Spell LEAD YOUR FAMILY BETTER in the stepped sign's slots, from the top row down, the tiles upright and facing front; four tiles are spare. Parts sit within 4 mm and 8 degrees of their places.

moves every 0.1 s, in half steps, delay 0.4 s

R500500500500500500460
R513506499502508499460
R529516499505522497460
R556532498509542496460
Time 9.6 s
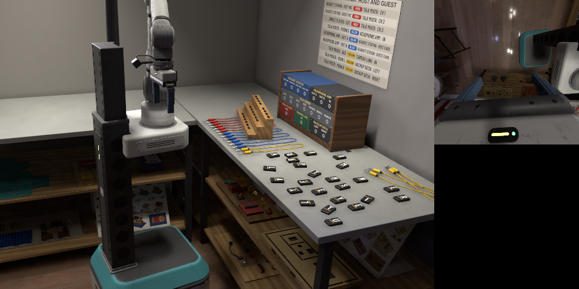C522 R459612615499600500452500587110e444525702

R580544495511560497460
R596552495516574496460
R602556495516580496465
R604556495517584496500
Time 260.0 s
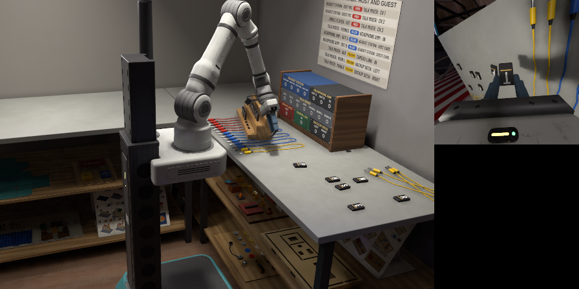C522 R569668723530582452481555582031e521543708

R452488634527494468500
R452492634531494469500
R453496637533492469500
R457502638535492470500
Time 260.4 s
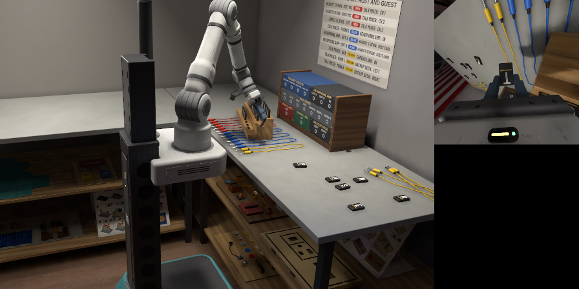C522 R559664749550579464491546589031e508543717

R463512639536490472500
R470520635538490472500
R481532617535490478500
R491542593527492482500
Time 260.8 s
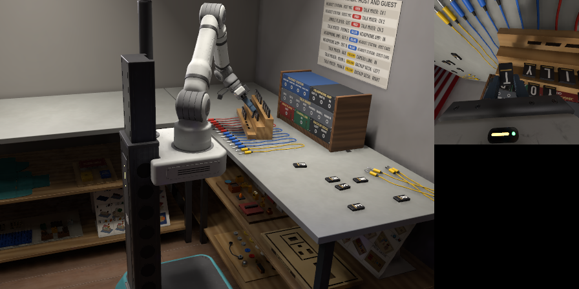C522 R549662777568572483495528596031e498548726

R503550554518494488500
R507548520
R508532502
R505514497
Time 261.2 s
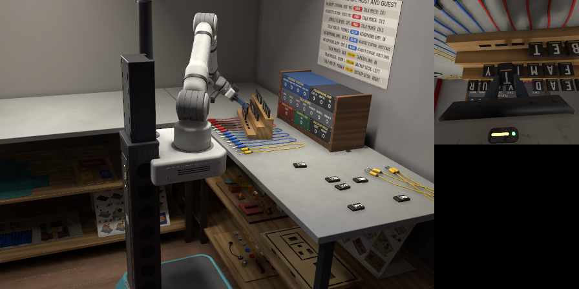C522 R543667802579561503492505600031e490559738

R502504499
hold
hold
R500500498
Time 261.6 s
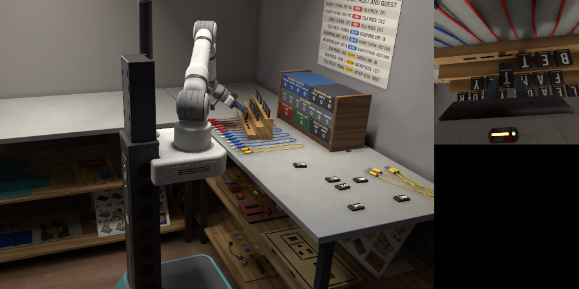C522 R544675807582557508490500600031e490568745

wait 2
R498504501
R498510501500498500500
R498518501
R500522500
R500524500
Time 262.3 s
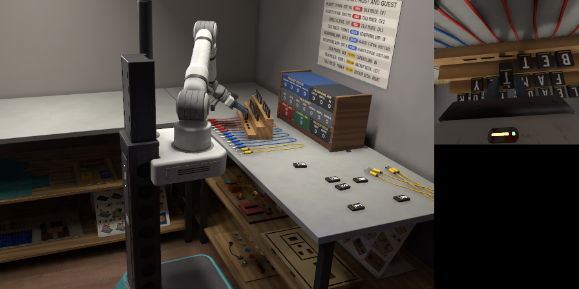C522 R544675806582557508490500600031e490568745

R500524500
R500522500
R500518500
R500510500
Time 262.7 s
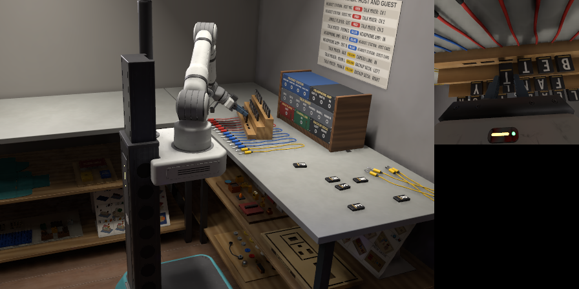C522 R544678807581557508490500599031e490570746

hold
hold
R498502500500500500510
R498502500500500500504
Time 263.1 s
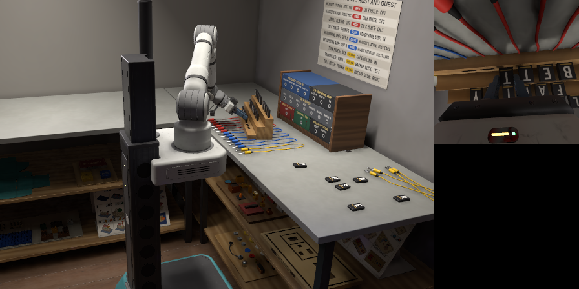C522 R544683807581557508490500599031e490573748

hold
hold
hold
hold
